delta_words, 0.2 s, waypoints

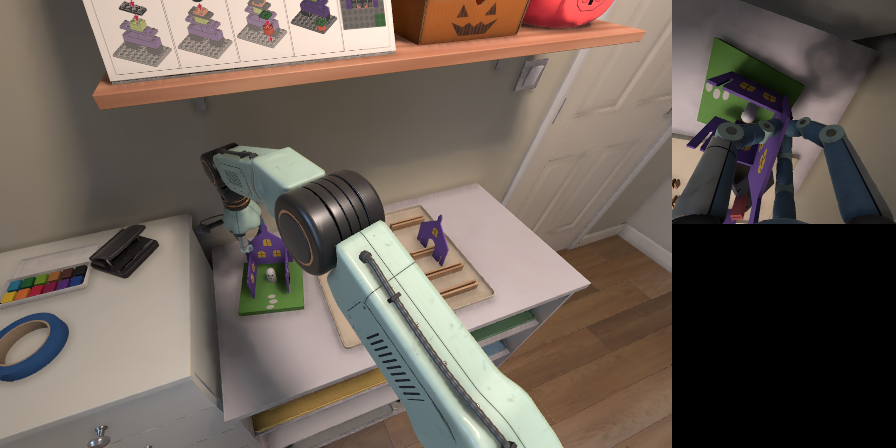R -224 592 521, -1 100 3, -9 -3 100, 0, tips 0 -10 143, 5 4 142, -5 4 142. Base. Camera 710, 0 70 71, 100 0 0

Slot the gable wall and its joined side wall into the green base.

R right 0 tipright 1 open 16t500518488i477487481m523487481 B500500500
